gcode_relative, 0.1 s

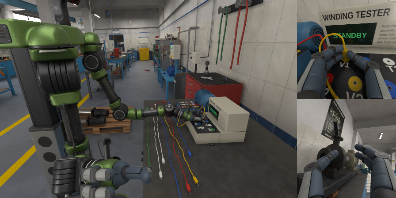R 336 -611 1340, 43 -69 58, -90 -35 25, 40, tips 0 -29 145, 12 28 147, -12 28 146. L 781 161 1036, 98 15 -10, 13 -98 -16, 5, tips 0 8 143, 12 -15 146, -12 -14 147. Base. Camera 364 -784 1531, 4 94 -35, 100 -5 -3

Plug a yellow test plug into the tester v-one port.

T1 G91 G1 X0.0 Y0.0 Z0.0 A0.0 B0.0 C0.0 S40.5
T2 G91 G1 X-0.9 Y0.1 Z2.4 A0.0 B-0.4 C0.1 S0.0
